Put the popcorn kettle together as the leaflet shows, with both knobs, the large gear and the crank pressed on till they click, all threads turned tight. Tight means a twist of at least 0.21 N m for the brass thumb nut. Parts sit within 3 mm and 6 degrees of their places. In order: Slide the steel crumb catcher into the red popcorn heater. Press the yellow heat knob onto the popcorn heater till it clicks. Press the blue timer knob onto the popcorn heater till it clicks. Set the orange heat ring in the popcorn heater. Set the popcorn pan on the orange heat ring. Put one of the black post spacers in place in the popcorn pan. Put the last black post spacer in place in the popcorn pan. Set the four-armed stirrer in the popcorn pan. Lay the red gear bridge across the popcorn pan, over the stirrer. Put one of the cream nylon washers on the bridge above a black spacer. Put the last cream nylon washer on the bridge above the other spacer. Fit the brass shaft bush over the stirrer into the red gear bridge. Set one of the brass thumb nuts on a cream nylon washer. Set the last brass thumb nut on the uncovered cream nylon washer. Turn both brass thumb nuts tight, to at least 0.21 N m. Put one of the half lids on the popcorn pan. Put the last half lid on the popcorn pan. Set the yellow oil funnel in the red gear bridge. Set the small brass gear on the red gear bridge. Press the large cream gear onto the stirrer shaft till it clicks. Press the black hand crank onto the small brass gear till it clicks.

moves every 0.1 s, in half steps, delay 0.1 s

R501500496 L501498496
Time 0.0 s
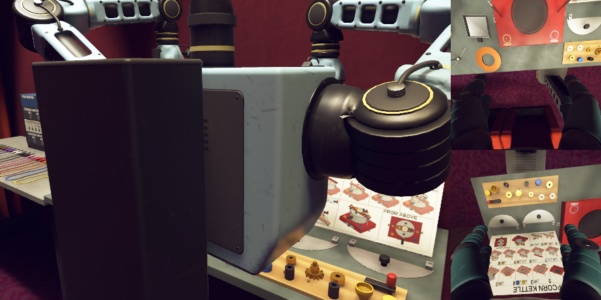C514 R555529435500600500423500564112t519434631i519566631m481566631r481434631e594487370 L463519480500600500577500436112t519566631i519434631m481434631r481566631e405477431

B500502500
B501509501
B501518503
B502527504
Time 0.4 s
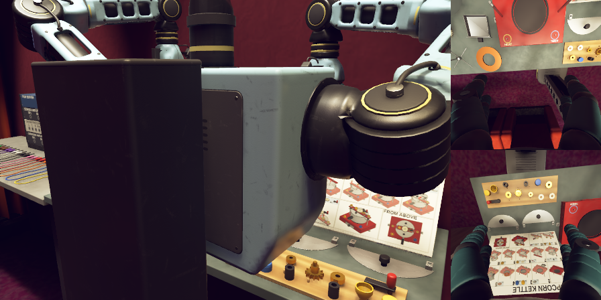C514 R554529436500600500423499564112t519434631i519566631m481566631r481434631e591487372 L461518481500600500577500436112t519566631i519434631m481434631r481566631e402477433

R491498505 B503535505
B504543506
B504550508
B504555508
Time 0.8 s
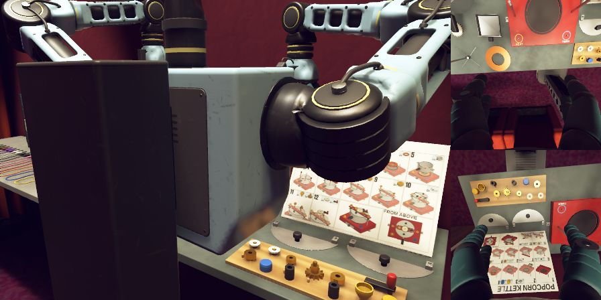C514 R539529450500600500422500563112t519434631i519566631m481566631r481434631e579487386 L446518493500600500578500437112t519566631i519434631m481434631r481566631e389477444

B504559509
B504562509
B504563509
B505563509
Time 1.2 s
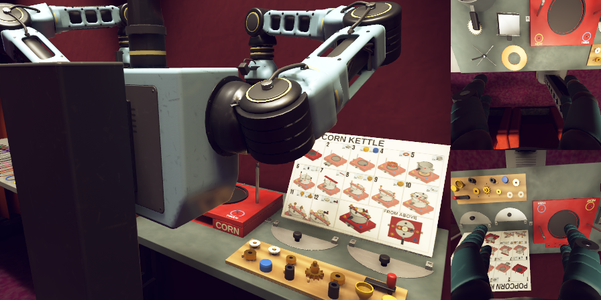C514 R518529469500600500420500561112t519434631i519566631m481566631r481434631e560487405 L424519510500600500580500439112t519566631i519434631m481434631r481566631e369477458

B505561509
B504558509
B503554508
B503548507
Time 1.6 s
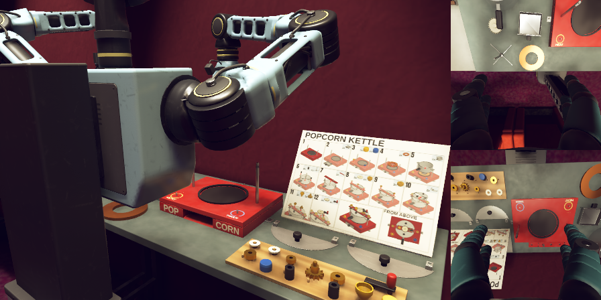C514 R496529488500600500419500558112t519434631i519566631m481566631r481434631e541487424 L400519526500600500581500442112t519566631i519434631m481434631r481566631e349477472

B503541506
B503533505
B502525503
B502516502
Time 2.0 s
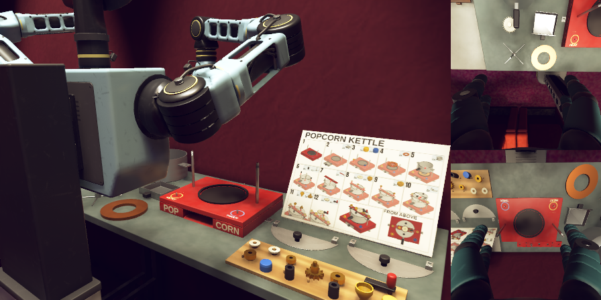C514 R485529497500600500418500557112t519434631i519566631m481566631r481434631e530487434 L389519534500600500582500443112t519566631i519434631m481434631r481566631e337477480

hold
hold
hold
hold
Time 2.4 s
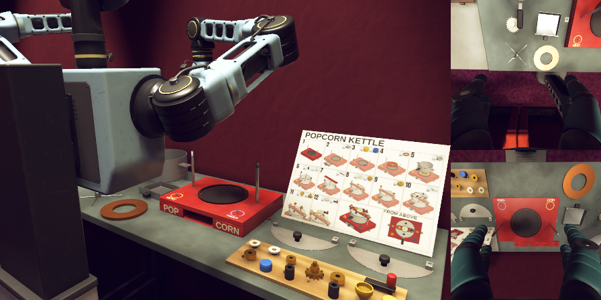C514 R485529497500600500418500557112t519434631i519566631m481566631r481434631e529487436 L389518534500600500582500443112t519566631i519434631m481434631r481566631e335477481

hold
hold
hold
L502504498500504498500
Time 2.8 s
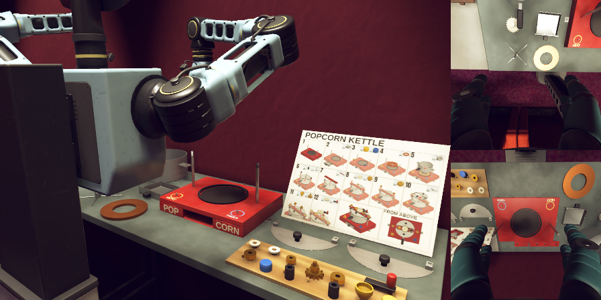C514 R484529498500600500418500557112t519434631i519566631m481566631r481434631e529487436 L388519535500600500582500443112t519566631i519434631m481434631r481566631e335477481

L508516501501510494500e495508505
L511532510502520488500e491516507
L513550516503530484500e486524510
L519566521506540479500e482534513
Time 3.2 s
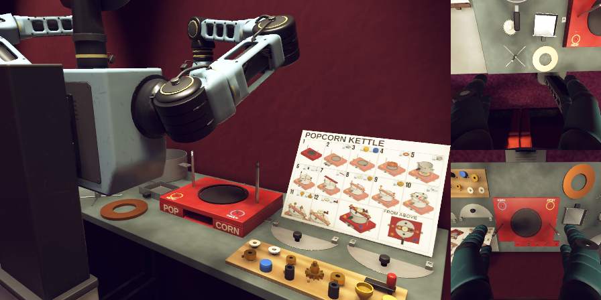C514 R485529498500600500418500557112t519434631i519566631m481566631r481434631e529487436 L390523536505600500577496436112t519566631i519434631m481434631r481566631e334479482

L529582523509552473500e477542516
L543596523514562466500e474552520
L558610518519572461500e474562524
L577620511526582456500e475570528
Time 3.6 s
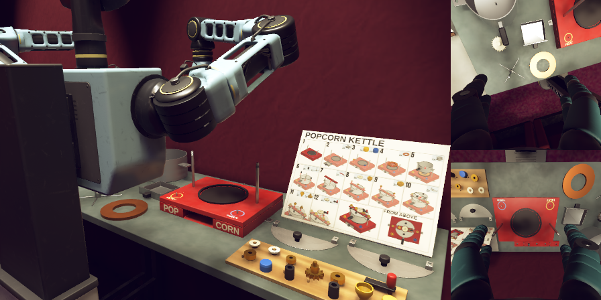C514 R485529498500600500418500557112t519434631i519566631m481566631r481434631e529487436 L397539541523597501549489413112t519566631i519434631m481434631r481566631e331486485

L598626498533592451500
L619626481541602446500
L640620463555608440500e491590543
L662606452574612435500e498596548
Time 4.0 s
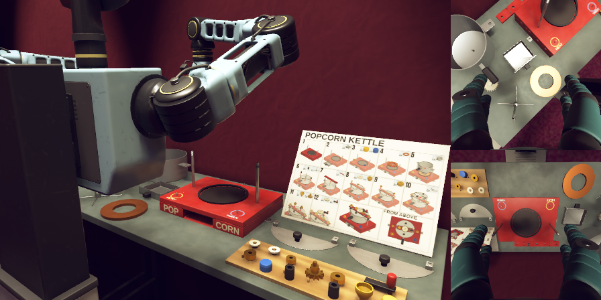C514 R485529498500600500418500557112t519434631i519566631m481566631r481434631e529487436 L415558539550586501496504400112t519566631i519434631m481434631r481566631e328498491

L676578466602610434500e509600556
L673534507632598437500e518590560
L653480556653576444500e527576559
L625430592662556450500e530558554
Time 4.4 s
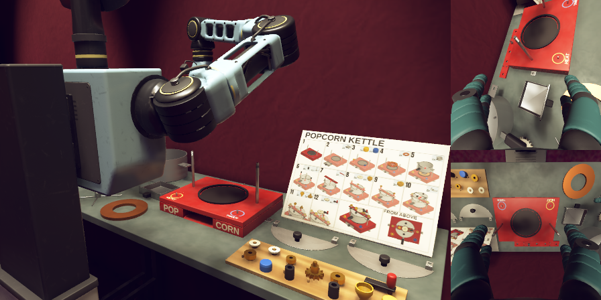C514 R485529498500600500418500557112t519434631i519566631m481566631r481434631e529487436 L438565540576564514463559429112t519566631i519434631m481434631r481566631e330513499

L599392602662542454500
L581370586659538458500
L570362554657542461500
L565366511658552465500
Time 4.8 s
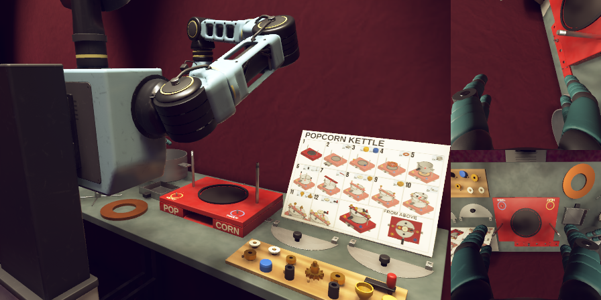C514 R485529498500600500418500557112t519434631i519566631m481566631r481434631e529487436 L453547555592523532473596506112t519566631i519434631m481434631r481566631e335519506

L563380464663564472500
L559406415668576479500
L549438374673584486500e540514539
L535478348678592491500e546506540
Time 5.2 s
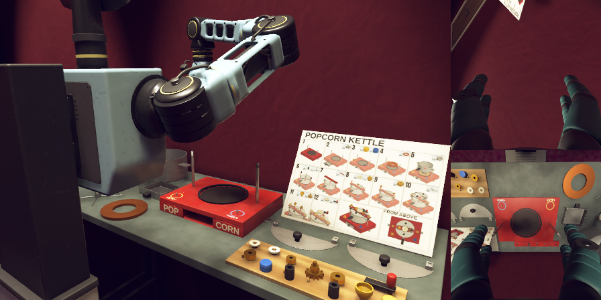C514 R485529498500600500418500557112t519434631i519566631m481566631r481434631e529487436 L463530547600493502502556583112t519566631i519434631m481434631r481566631e340523511

L514518340681598496500
L492556353681604500500
L471588384676606505500
L452610425666606513500
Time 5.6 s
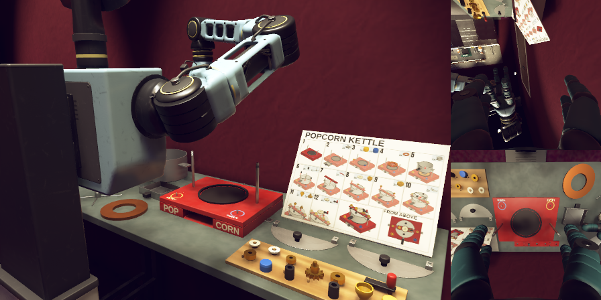C514 R485529498500600500418500557112t519434631i519566631m481566631r481434631e529487436 L463537520584521449555461574112t519566631i519434631m481434631r481566631e346523517

L436618469655602522500e545484532
L427614514641598530500e544478530
L421598550628590535500
L420576576615580539500
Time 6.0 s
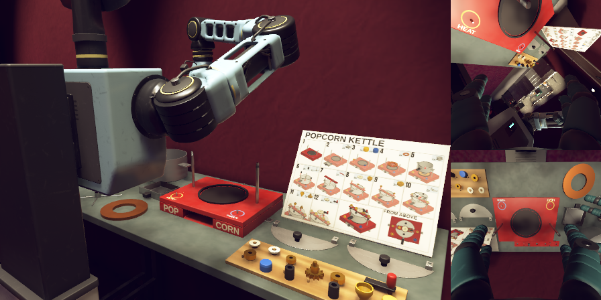C514 R485529498500600500418500557112t519434631i519566631m481566631r481434631e529487436 L453554520554565446580440507112t519566631i519434631m481434631r481566631e352520521

L422554590602570543500
L427530597590558543500
L435512597576548543500
L443496588564538541500
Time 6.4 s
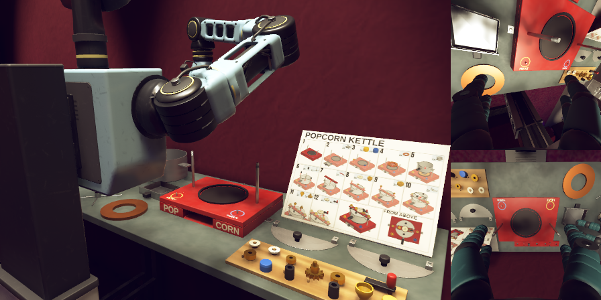C514 R485529498500600500418500557112t519434631i519566631m481566631r481434631e529487436 L441562535522594473583468454112t519566631i519434631m481434631r481566631e357517523

L453488575553528535500
L464484561542520529500
L472484544531514521500
L484488526520508515500
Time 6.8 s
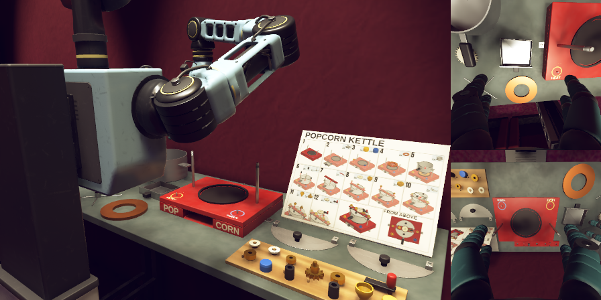C514 R485529498500600500418500557112t519434631i519566631m481566631r481434631e529487436 L433560546503600496578496438112t519566631i519434631m481434631r481566631e359515525

L492492513
hold
hold
hold
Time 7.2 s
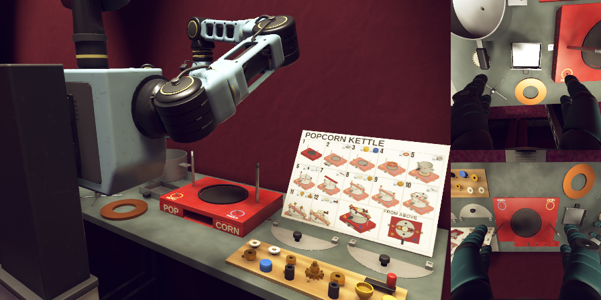C514 R485529498500600500418500557112t519434631i519566631m481566631r481434631e529487436 L432560548500600500578500437112t519566631i519434631m481434631r481566631e360515525

hold
hold
L501498496
L501498494
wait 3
L501498496
Lt500503499i500497499m500497499r500503499
Lt500511495i500489495m500489495r500511495
Lt500521488i500479488m500479488r500521488
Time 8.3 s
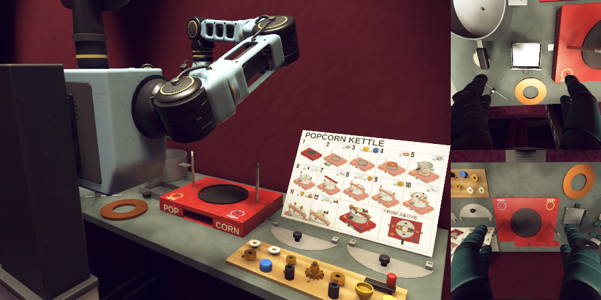C514 R485529498500600500418500557112t519434631i519566631m481566631r481434631e529487436 L433560547500600500578500437112t519570630i519431630m481431630r481569630e360515525

Lt500524484i500476484m500475484r500524484
Lt500518486i500481485m500480485r500519485
hold
Lm500495495r500505495
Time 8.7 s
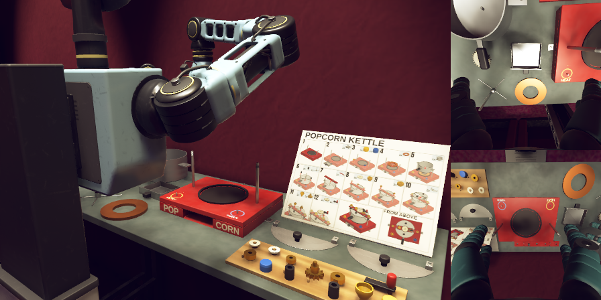C514 R485529498500600500418500557112t519434631i519566631m481566631r481434631e529487436 L433560547500600500578500437112t519593614i519410616m481407614r481591616e360515525

Lt500501499i500496497
Lt500498501i500501500m500502501r500499500
L499512496t500487508i500513508m500513508r500487508
L499534496t500487508i500513508r500487508
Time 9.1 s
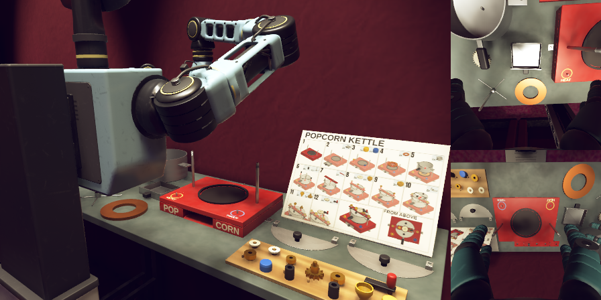C514 R485529498500600500418500557112t519434631i519566631m481566631r481434631e529487436 L433560547500600500578500437112t519591616i519409616m481407614r481589617e360515525

L501568496t500487508i500513508m500513508r500488508
L500596498t500495503i500504502m500508505r500496502
L500620498t500495504i500505504r500496503
L500634498502502498500i500503502m500505503
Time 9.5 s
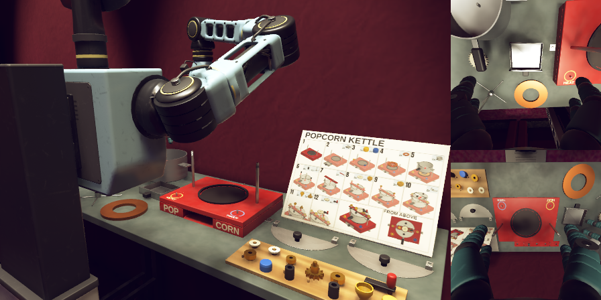C514 R485529498500600500418500557112t519434631i519566631m481566631r481434631e529487436 L433570547499600499578500437112t519578624i519422624m481421623r481577624e360519525

L499638496t500496502i500506503m500506503r500492504
L499636496t500499501i500501501m500503502r500499501
L499618496m500501501
L501596496t500501500i500499500r500502499e512526502
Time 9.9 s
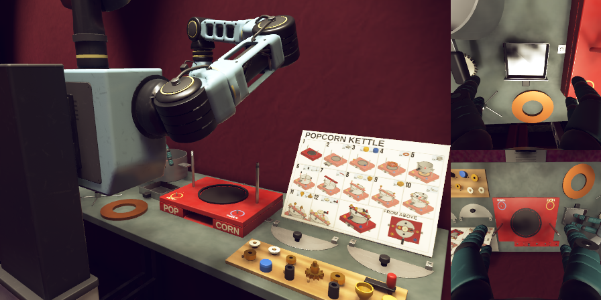C514 R485529498500600500418500557112t519434631i519566631m481566631r481434631e529487436 L433591548500600500577500437112t519574626i519426626m481426626r481573627e361525525

L501564496e510516502
L501536496e506508501
Le502504500
hold
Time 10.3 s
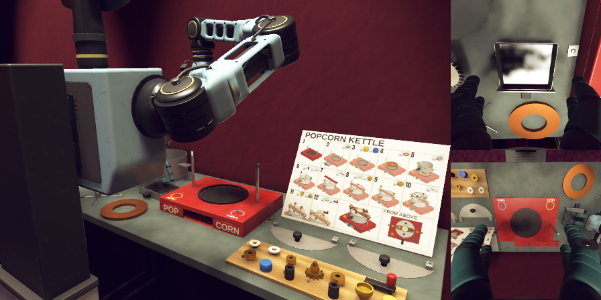C514 R485529498500600500418500557112t519434631i519566631m481566631r481434631e529487436 L433601547500600500577500436112t519575626i519425626m481425626r481574626e362527525

hold
hold
L500516498
L502536498
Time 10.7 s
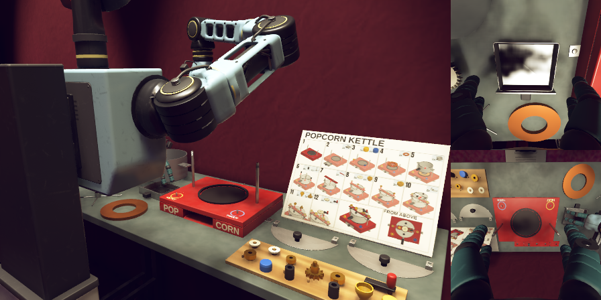C514 R485529498500600500418500557112t519434631i519566631m481566631r481434631e529487436 L433603547500600500577500436112t519575626i519425626m481425626r481574626e362527525

L502556498498498500500
L502566498
L500562498
L500550498
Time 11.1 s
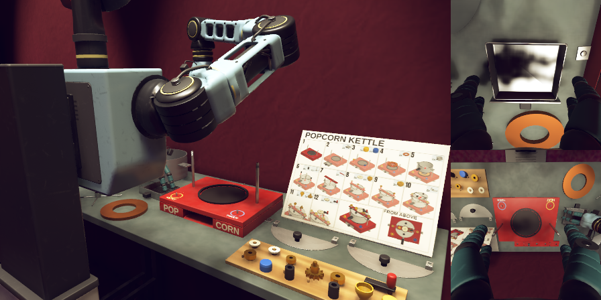C514 R485529498500600500418500557112t519434631i519566631m481566631r481434631e529487436 L433613548500600499578499437112t519575626i519425626m481425626r481574626e364530525

L500530498
L501516496
hold
hold
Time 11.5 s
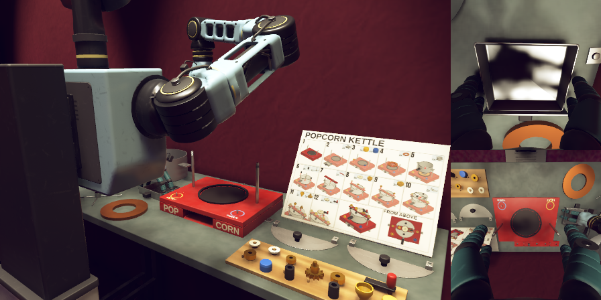C514 R485529498500600500418500557112t519434631i519566631m481566631r481434631e529487436 L433616547500600499578499437112t519575626i519425626m481425626r481574626e365532525

L500498498
hold
hold
hold
hold
L500498500
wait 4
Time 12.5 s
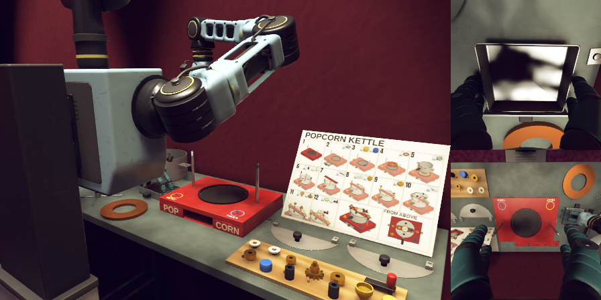C514 R485529498500600500418500557112t519434631i519566631m481566631r481434631e529487436 L433616548500600499578499437112t519575626i519425626m481425626r481574626e365532525

Lt500493504i500512505m500511505r500489505
hold
Lt500493504i500507504m500510505
Lt500498501i500498499m500497499r500501499
Lt500484505i500519506m500517506r500481506
Lt500469506i500544506m500542506r500457506
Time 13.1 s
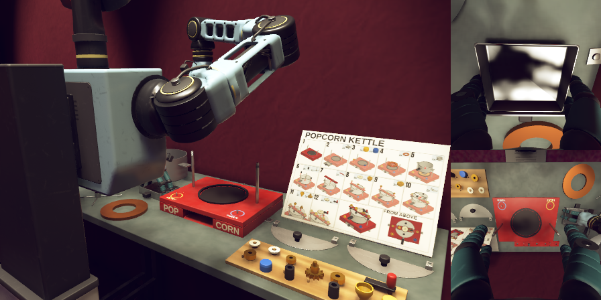C514 R485529498500600500418500557112t519434631i519566631m481566631r481434631e529487436 L433615548501600499578499437112t519570630i519430629m481430629r481569629e365532525

Lt500458505i500562501m500562501r500439501
R503500494500502500500 L498496498i500562500
R515508484500518500500 L501478494t500467505i500551503m500550503r500450502
R532518469500536500500 L504456488t500475505i500540505m500538505r500462505
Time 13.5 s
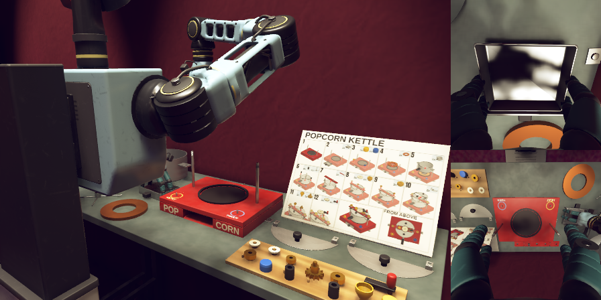C514 R485529497500600500419500559112t519434631i519566631m481566631r481434631e529487435 L433615548500600499578499437112t519565631i519433630m481433630r481565630e365532525

R555532448500562500500 L511428469t500482505i500529506m500528506r500473506
R575544429500582500500e559510425 L521412447t500486504i500523506m500521506r500479505
R591552416500600500500e566516406 L534410416500498500500t500489503i500519505m500517505r500484504
R598558411500610500500e564518393 L544420394t500490503i500516505m500515504r500486504
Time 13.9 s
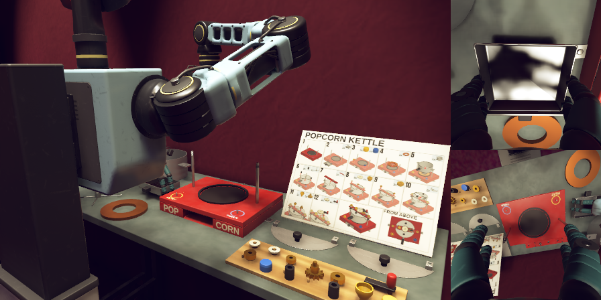C514 R495535489500600501446500584112t519434631i519566631m481566631r481434631e538489425 L435604542501600500578499437112t519566630i519432630m481432629r481566630e363528525

R601560407500614500500e559526388 L551436375500496502500t500488504i500521506m500520506r500483505
R601562407498616500500e552530385 L557454364t500484505i500527506m500526506r500476506
R601562407498618502500e542534381 L558472358500496502500t500487504i500521505m500520505r500481505
R601562405498618502500 L561484354498496500500t500489504i500518505m500517505r500483505e580508517
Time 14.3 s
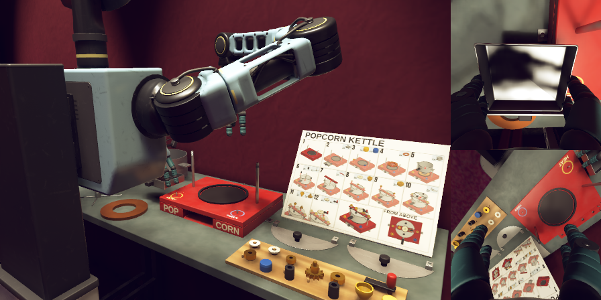C514 R509544477500600501497499600112t519434631i519566631m481566631r481434631e546493407 L443596525500600500579500439112t519567630i519433630m481432630r481566630e368527527

R601562407498618500500 L559492352498496500500t500490503i500517504m500515504r500485504
R599560407498616500500 L559496352498496500500i500515505m500514504r500486504
R596560411498612500500 L559500352498496500500t500491503m500513504r500487504
R589556415498606500500 L559504354i500514505r500488504
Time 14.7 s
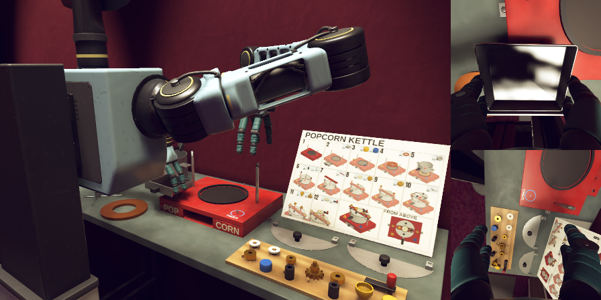C514 R526554462499600501562500578112t519434631i519566631m481566631r481434631e550501388 L453595501500600500581500441112t519567630i519432629m481432629r481567630e383530529

R577548428498590498500 L559512356498496498500t500492503i500514505m500512504r500489504
R560538443498572498500 L555520363t500490503i500518505m500516505r500486504
R536524464498546498500 L546530382t500485504i500526506m500524506r500477505
L536542405498498500500t500483505i500528506m500526506r500475506
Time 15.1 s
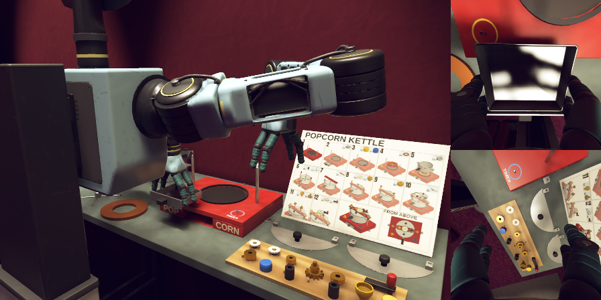C514 R537561452499600500589500546112t519434631i519566631m481566631r481434631e549508376 L463598479500600500582500442112t519567630i519433630m481433629r481567630e402535526

R505502493 L523562437t500485505i500524506m500522506r500478506
L512578462t500488504i500520505m500518505r500482505
R498498500 L505580481t500490503i500517504m500515504r500485504
L501570492t500490503i500516504m500514504r500486504
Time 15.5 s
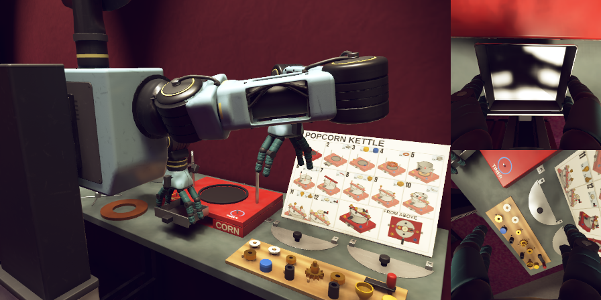C514 R538562451500600500591500542112t519434631i519566631m481566631r481434631e549508375 L466608471500600499582500443112t519567630i519433630m481433629r481567630e410542522

L498546498t500491503r500487504
Li500514505m500513504r500488504
L496508501500500498500t500493503i500513505m500511504r500489504
Li500512504m500510504r500490503
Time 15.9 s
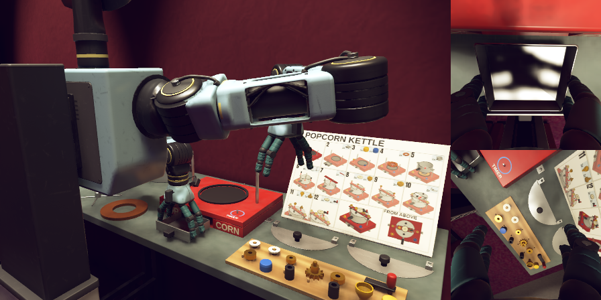C514 R538562451500600500591500542112t519434631i519566631m481566631r481434631e549508375 L466614471500600499582500443112t519567630i519432630m481432629r481567630e410544521

Lm500511504
Lt500484505i500526506m500524506r500477506
Lt500471506i500546505m500544505r500457505
Lt500464505i500555502m500554503r500447503
R496498499 L496500499t500468505i500551503m500549503r500452503
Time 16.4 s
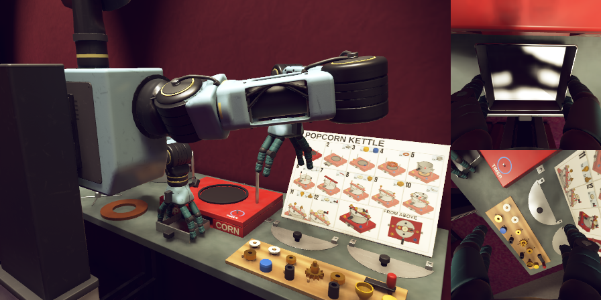C514 R538562451500600500591500542112t519434631i519566631m481566631r481434631e549508375 L466614471501600499582499443112t519566630i519434630m481433630r481565630e409544521

R494496499 L496500501t500475505i500540505m500539505r500462505
Lt500481505i500532506m500530506r500471506
Lt500486504i500525505m500523505r500478505
Lt500489504i500520505m500518505r500482505
Lt500490503i500517504m500516504r500485504
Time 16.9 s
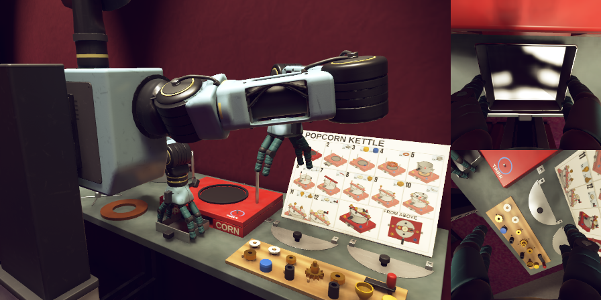C514 R538561451500600500591500542112t519434631i519566631m481566631r481434631e549508375 L466614471500600499582499443112t519567630i519433630m481433629r481567630e409545521

Lt500491503i500516505m500514504r500487504
Lt500491503i500515505m500513504r500487504
Lt500492503i500514505m500512504r500488504
L498496498i500514504r500489503
L500494500
L503494505t500489503i500519505m500516505r500484504
L506496511t500480505i500532506m500530506r500470506
